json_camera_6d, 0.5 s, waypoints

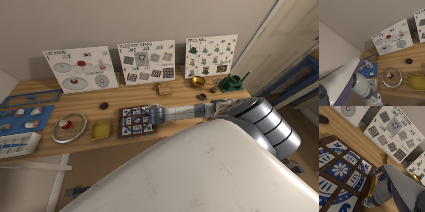R -42 61 687, 1 54 84, -16 -83 54, 52, tips 14 1 125, 15 90 126, 6 45 63, -10 43 56, -22 42 51. L -496 -18 265, 0 54 84, 57 69 -44, 96, tips 15 12 123, 21 -106 124, 4 -106 125, -13 -107 122, -28 -104 102. Base. Head -35 57. Camera 661, 0 -54 -84
{"right": {"position": [-0.042, 0.061, 0.687], "rotation": [-0.987, 0.137, -0.081, -0.159, -0.829, 0.536], "gripper": 0.052, "thumb": [0.014, 0.001, 0.125], "index": [0.015, 0.090, 0.126], "middle": [0.006, 0.045, 0.063], "ring": [-0.010, 0.043, 0.056], "little": [-0.022, 0.042, 0.051]}, "left": {"position": [-0.496, -0.018, 0.265], "rotation": [0.819, -0.483, 0.311, 0.574, 0.688, -0.444], "gripper": 0.096, "thumb": [0.015, 0.012, 0.123], "index": [0.021, -0.106, 0.124], "middle": [0.004, -0.106, 0.125], "ring": [-0.013, -0.107, 0.122], "little": [-0.028, -0.104, 0.102]}, "base": [0.000, 0.000, 0.000], "head": [-0.611, 0.998]}

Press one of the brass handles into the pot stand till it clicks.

{"right": {"position": [-0.042, 0.067, 0.696], "rotation": [-0.986, 0.141, -0.093, -0.168, -0.828, 0.534], "gripper": 0.036, "thumb": [0.015, 0.015, 0.126], "index": [0.016, 0.077, 0.126], "middle": [0.006, 0.045, 0.063], "ring": [-0.011, 0.042, 0.056], "little": [-0.022, 0.042, 0.051]}, "left": {"position": [-0.497, -0.019, 0.267], "rotation": [0.819, -0.483, 0.311, 0.574, 0.688, -0.444], "gripper": 0.096, "thumb": [0.015, 0.012, 0.123], "index": [0.021, -0.106, 0.124], "middle": [0.004, -0.106, 0.125], "ring": [-0.013, -0.107, 0.122], "little": [-0.028, -0.104, 0.102]}, "base": [0.000, 0.000, 0.000], "head": [-0.610, 0.998]}
